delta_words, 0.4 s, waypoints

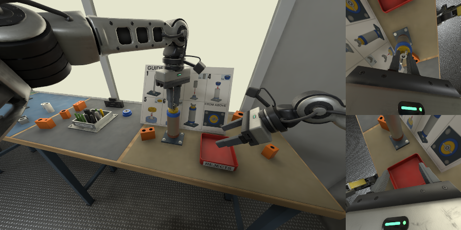R 168 261 289, -61 71 36, 50 0 86, 80. L 2 190 378, -1 100 0, -73 -1 -68, 19. Base. Head 0 32. Camera 1163, 0 53 85, 100 0 0

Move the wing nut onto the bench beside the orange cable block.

R right 0 L right 0 ccw 1 close 19 B500500500
